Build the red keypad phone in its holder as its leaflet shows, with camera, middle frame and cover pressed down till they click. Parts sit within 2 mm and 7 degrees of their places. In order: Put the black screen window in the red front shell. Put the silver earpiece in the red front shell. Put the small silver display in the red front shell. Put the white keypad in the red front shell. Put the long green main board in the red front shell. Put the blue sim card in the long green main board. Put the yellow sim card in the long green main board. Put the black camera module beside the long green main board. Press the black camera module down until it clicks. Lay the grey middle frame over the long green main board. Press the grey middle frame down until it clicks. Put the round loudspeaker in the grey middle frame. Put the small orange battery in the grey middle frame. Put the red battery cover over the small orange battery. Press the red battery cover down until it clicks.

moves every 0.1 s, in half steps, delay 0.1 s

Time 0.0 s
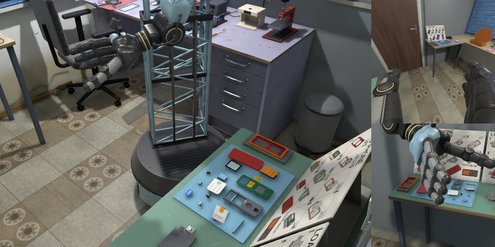C537 R429616471413532463462502592152t500408676i530590678m500590678r470590678e524484498

hold
Ri500503499r500503499
Ri500513494r500513494
Ri500520490r500520490
Ri500528482r500528482
Ri500522485r500522485
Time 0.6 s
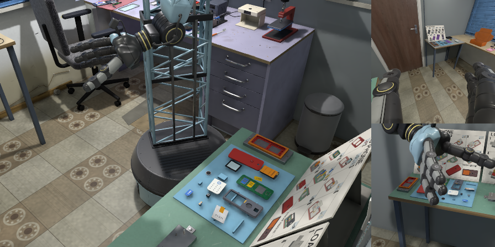C537 R429616471413532463462502592152t500408676i530609669m500590678r470609669e524484498

Ri500515489r500515489
Ri500508494r500508494
hold
hold
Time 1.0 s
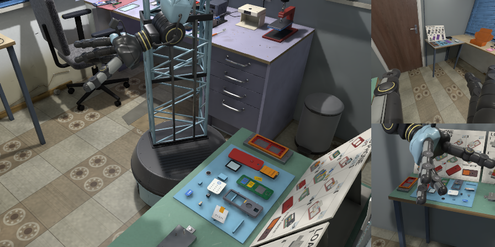C537 R429616471413532463462502592152t500407676i530624657m500590678r470624657e524484498

R502500501497502497500t500504500m500497500
R506502500492504493500t500507500m500493500
R506502500492504493500t500510500m500490500
Rt500511500m500489500
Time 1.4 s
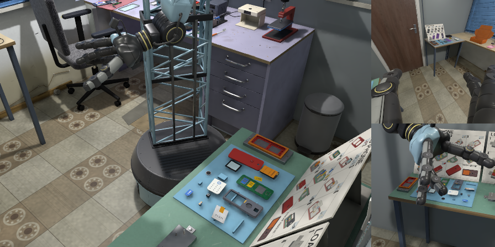C537 R430616471413533464464506593149t500412676i530623658m500585679r470623658e524483498

Rt500510499m500490499
Rt500508499m500490499
R500500500t500506499m500490499
Rt500506500m500489500
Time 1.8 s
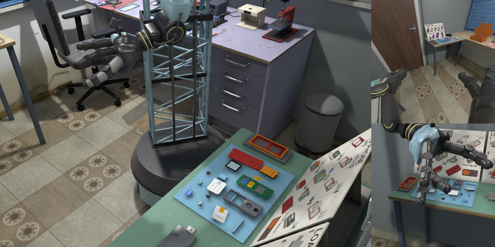C537 R430616471413534464464507593122t500425676i530623658m500570678r470623658e523482499

Rt500507500m500489500
Rt500508500m500488500
Rt500508500m500488500
Rt500509500m500488500
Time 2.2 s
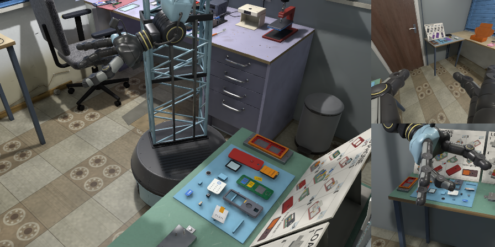C537 R430616471413534464464507593101t500432676i530623658m500556678r470623658e523482499

Rt500509500m500488498
Rt500509500m500488492
Rt500509500m500488487
Rt500509500m500489485
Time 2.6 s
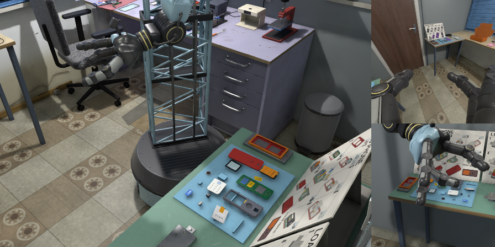C537 R430616471413534464464507593076t500441676i530623658m500540671r470623658e523482499

Rt500509500m500496493
Rt500510497m500497495
Rt500511492m500498498
Rt500512487
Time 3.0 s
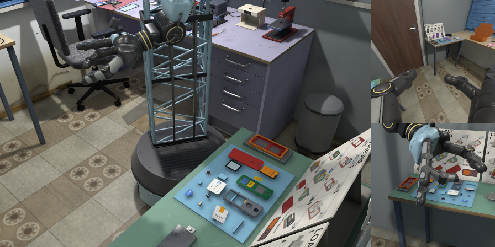C537 R430616471413534464464507593060t500451675i530623658m500535662r470623658e523482499

Rt500511484
Rt500504491
Rt500501495
Rt500500498
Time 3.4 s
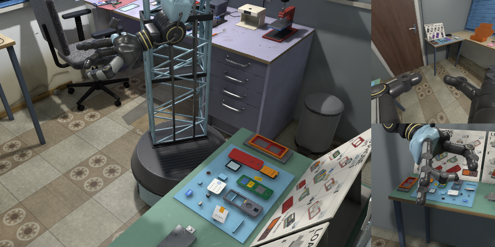C537 R430616471413534464464507593047t500463660i530623658m500533661r470623658e523482499

Rt500502499
R502500501499500497500t500501502m500498499
R506502500494504493500t500501502i500499500m500494498r500499500
R513506501489510489500t500501500i500501499m500500499r500501499
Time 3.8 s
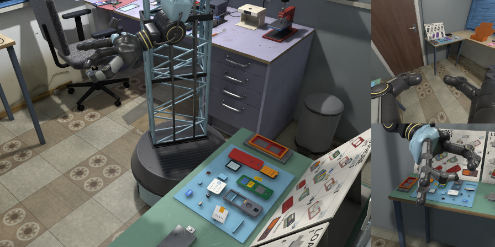C537 R430616471413534464464508593045t500464659i530623658m500532660r470623658e523482499

R520508499483514483500m500499500
R524510499481518478500i500503497m500503501r500503497
R522508498480520475500t500501499i500504496r500504496
R522510498478520474500i500504496r500504496
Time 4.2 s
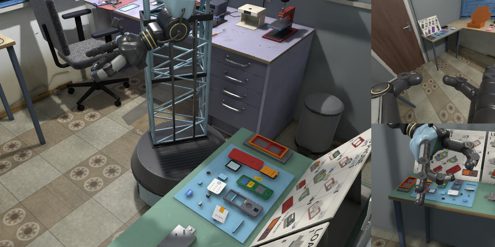C537 R435618471415542469477524594043t500465658i530621660m500531660r470621660e521478500

R525512501477520476500
R530512501479522477500
R528512500480522475500
R526510499480522475500
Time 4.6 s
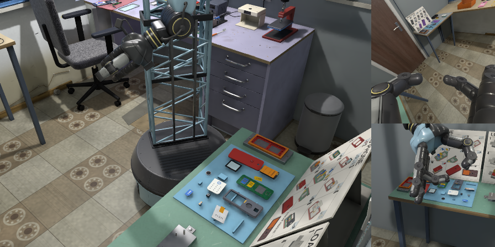C537 R440621471418552474497542591044t500465658i530621660m500532660r470621660e517473503

R524510499480522475500
R526512499482522476500
R524510499482524476500e469478514
R524510499482524476500e467480513
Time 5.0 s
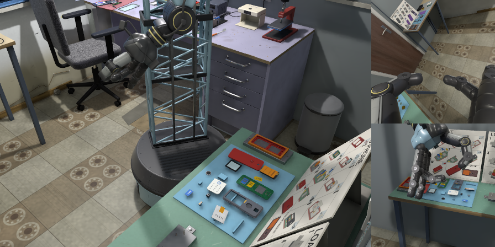C537 R446623471425562478520553582044t500465658i530621660m500532660r470621660e512468506

R523510500482524476500
R526512499482524476500
R526512499483526476500
R524512499483526476500
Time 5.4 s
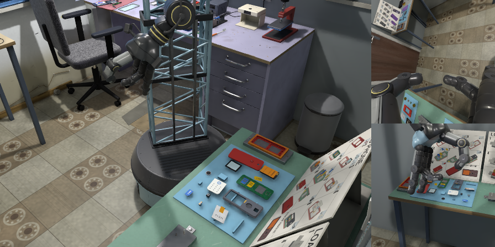C537 R451626471433572482544558568044t500465658i530621660m500532660r470621660e507464508

R524510499483526476500
R523510500483528476500
R523510500485528477500
R523512500485528477500
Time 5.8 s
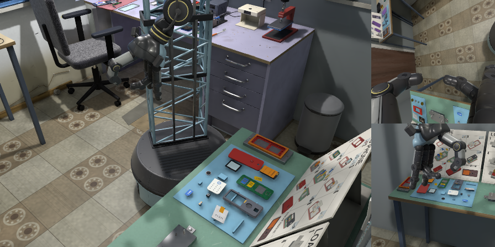C537 R457629471442580485565557550044t500465658i530621660m500532660r470621660e502462510

R524512499485528477500
R524512499487528478500
R523510500487528478500
R525510501487528478500
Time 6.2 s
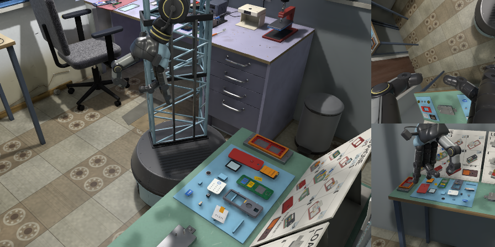C537 R462631471452587488582549529044t500465658i530621660m500532660r470621660e498460511

R523512500487530478500e470496506
R523512500489530479500
R523512500490530477500
R523512500490530477500
